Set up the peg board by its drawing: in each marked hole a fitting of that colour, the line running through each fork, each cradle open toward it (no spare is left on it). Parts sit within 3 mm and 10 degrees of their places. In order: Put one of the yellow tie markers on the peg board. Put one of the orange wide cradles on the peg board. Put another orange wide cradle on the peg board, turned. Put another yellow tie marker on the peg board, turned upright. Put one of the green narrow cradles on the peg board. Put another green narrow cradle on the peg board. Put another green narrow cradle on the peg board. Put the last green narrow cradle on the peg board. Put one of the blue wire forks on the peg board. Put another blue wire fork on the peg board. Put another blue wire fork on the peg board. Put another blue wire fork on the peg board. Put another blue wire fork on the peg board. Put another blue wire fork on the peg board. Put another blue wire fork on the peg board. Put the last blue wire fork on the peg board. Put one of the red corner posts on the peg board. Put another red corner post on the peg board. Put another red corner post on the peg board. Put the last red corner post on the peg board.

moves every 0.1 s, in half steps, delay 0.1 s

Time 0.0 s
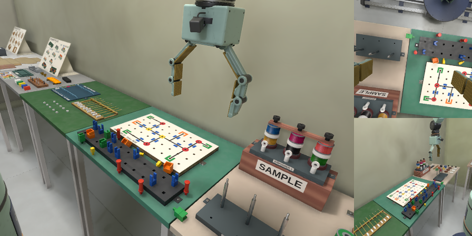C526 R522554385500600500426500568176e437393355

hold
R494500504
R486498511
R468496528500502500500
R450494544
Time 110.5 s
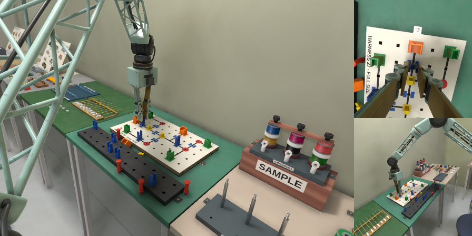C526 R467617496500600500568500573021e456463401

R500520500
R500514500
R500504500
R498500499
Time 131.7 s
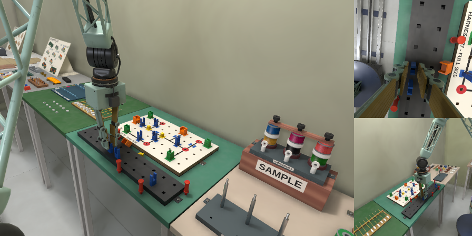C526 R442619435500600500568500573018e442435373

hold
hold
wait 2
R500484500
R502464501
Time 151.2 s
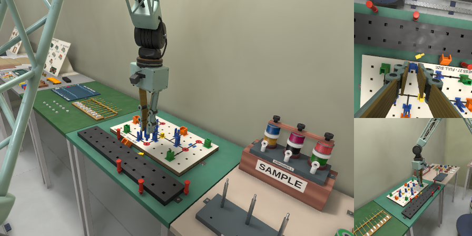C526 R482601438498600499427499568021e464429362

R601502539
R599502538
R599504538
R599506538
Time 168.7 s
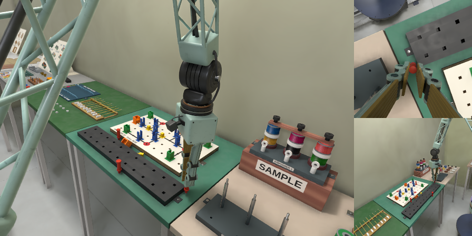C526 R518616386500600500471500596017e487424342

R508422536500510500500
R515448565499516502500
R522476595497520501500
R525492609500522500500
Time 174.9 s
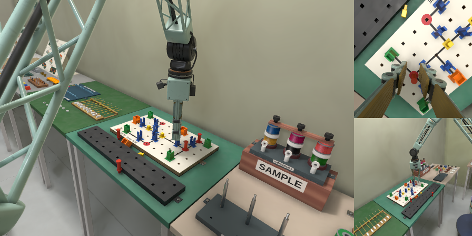C526 R506610443501600501510499600031e477437370

R404500435497508503500
R406500435497508503500
R407500434496506505500
R407498434496506505500
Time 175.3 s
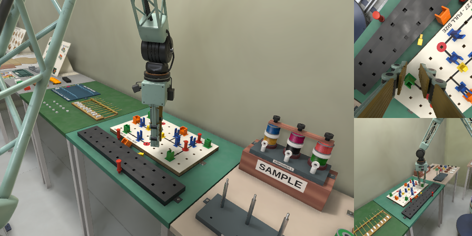C526 R484611428502600502515498599031e464428361

R406500435497506503500
R408502436497506503500
R413506443498506504500
R436508457496506505500
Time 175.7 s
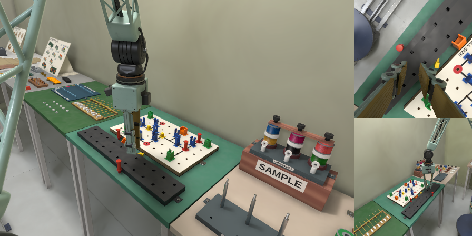C526 R465611414502600501520498598031e453424354

R458508471496504505500
R481504488
hold
hold
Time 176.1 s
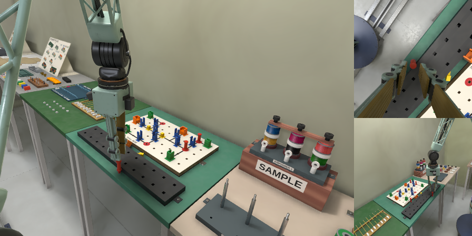C526 R457612409501600501522499598031e450423354

hold
R500512500
R500524500
R499536502
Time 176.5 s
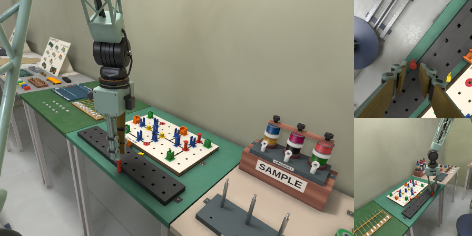C526 R457612409500600500522500598031e451424355

R499536502
R500528500
R500516500
hold
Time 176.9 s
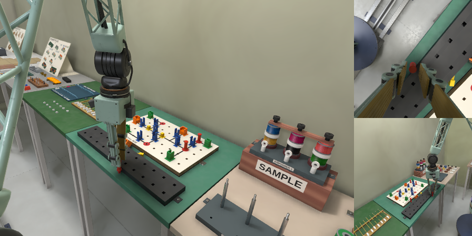C526 R457620410500600499522501598031e451427361

hold
R500500500
hold
hold
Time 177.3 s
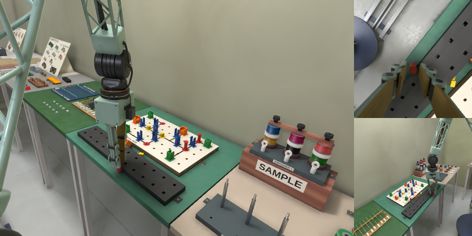C526 R457620410500600500522500598031e451428362

hold
R500500500500500500478
hold
hold
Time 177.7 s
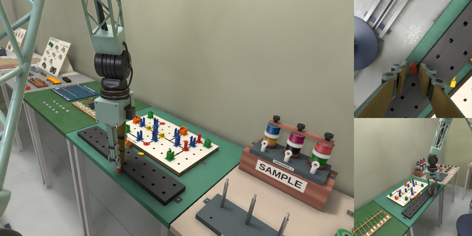C526 R457620410500600500522500598020e451428362

hold
hold
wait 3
R500484500
R500464500
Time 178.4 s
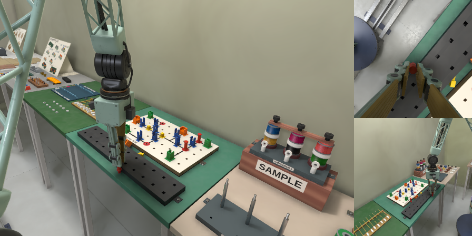C526 R457620409500600500522500598017e452428362

R501436503
R506420511500502500500
R516424533
R527446559
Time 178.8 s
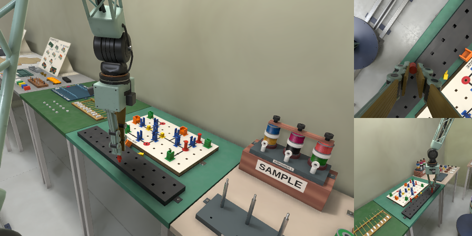C526 R458605412500600501523499597017e451421349

R539474587
R546492600500502500500
R551504609503504499500
R549506608
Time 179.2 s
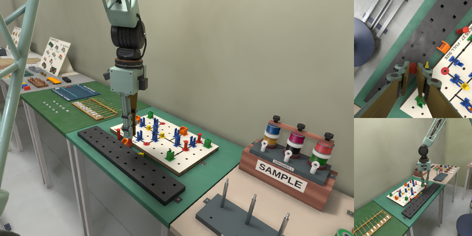C526 R466601429499600498524502597017e454424355

R549514604503502497500
R546528596
R534548573
R521560548505502498500
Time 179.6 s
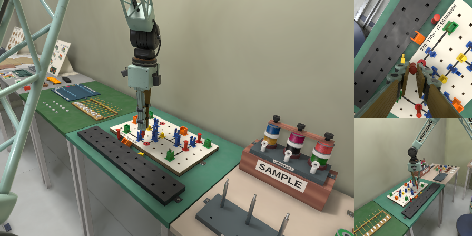C526 R476606451499600497525503597017e461436373

R511552524
R505536509
R500518500
hold
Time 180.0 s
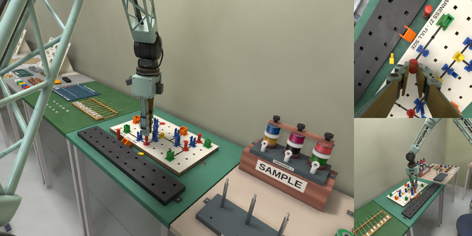C526 R477614454500600499526501597017e462440378

R501500498
hold
hold
R500506500
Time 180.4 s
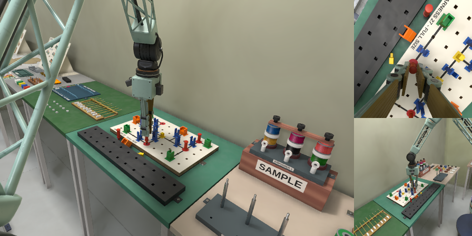C526 R477614454500600500526500597017e462440378

R500510500
R500512500500494500500
R500508500500488500500
R500504500500478500500
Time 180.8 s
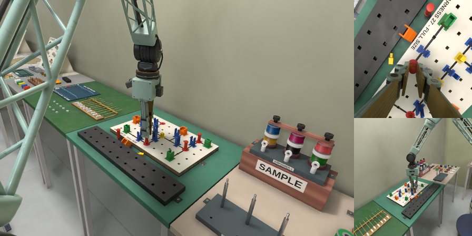C526 R477616454500600500522500598017e462441379

R500504500500470500500
R500504500500464500500
R500504500500462500500
R500508500500476500500
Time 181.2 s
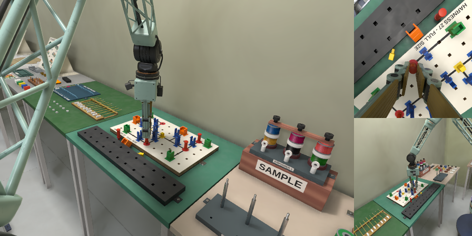C526 R477616454500600500501500600017e462441379

R500512500500496500500
R500516500500506500500
R500518500
R500516500
